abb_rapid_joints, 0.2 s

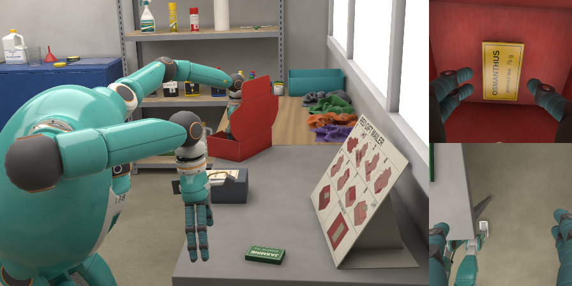R joints 95 99 -63 127 -81 83 -37, 415 -317 953, 11 0 -99, -1 -100 0, 126, tips 0 -75 145, 12 74 147, -12 74 147. L joints 68 101 -73 60 -65 71 -146, 404 698 843, 0 1 -100, -51 -86 -1, 68, tips 0 43 145, 12 -42 146, -12 -42 146. Torso joints 416. Base. Camera 573 -1273 1463, -13 94 -30, 99 12 -4
T_ROB_R: MoveAbsJ [94.6,99.3,-63.1,127.0,-81.0,83.1,-37.3], vmax, fine, tool0;
T_ROB_R: g_MoveTo 126.1;
T_ROB_R: Set_thumb [0.0,-75.3,145.4];
T_ROB_R: Set_index [11.5,74.1,146.9];
T_ROB_R: Set_middle [-11.5,74.4,146.6];
T_ROB_L: MoveAbsJ [68.4,101.2,-73.2,60.4,-64.6,71.2,-146.3], vmax, fine, tool0;
T_ROB_L: g_MoveTo 67.6;
T_ROB_L: Set_thumb [0.0,42.6,145.1];
T_ROB_L: Set_index [11.5,-41.8,146.4];
T_ROB_L: Set_middle [-11.5,-42.4,146.4];
Set_torso [415.7];
Set_base [0.0,0.0,0.0];

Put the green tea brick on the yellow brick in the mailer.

T_ROB_R: Set_thumb [0.0,-75.2,145.5];
T_ROB_R: Set_index [11.5,74.0,147.0];
T_ROB_R: Set_middle [-11.5,74.4,146.7];
T_ROB_L: MoveAbsJ [72.4,104.5,-70.0,61.3,-67.2,78.5,-145.3], vmax, fine, tool0;
T_ROB_L: g_MoveTo 68.0;
T_ROB_L: Set_thumb [0.0,42.7,145.1];
T_ROB_L: Set_index [11.5,-42.9,146.5];
T_ROB_L: Set_middle [-11.5,-42.5,146.5];
Set_base [-0.1,0.1,0.0];
